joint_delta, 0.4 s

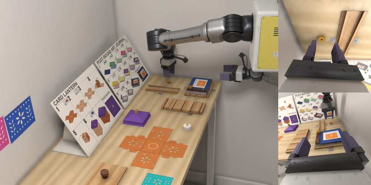R joints 16 2 -66 93 57 -15 139, 323 251 950, 21 97 -6, 98 -21 0, 94. L joints 39 74 -66 85 79 -64 -100, 425 562 891, 0 0 -100, -93 36 0, 46. Torso joints 446. Base. Camera -1720 342 1937, 86 16 -47, 15 -99 -6

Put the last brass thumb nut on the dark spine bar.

R500500500500500500500500 L502472508440501501555500 B500500500
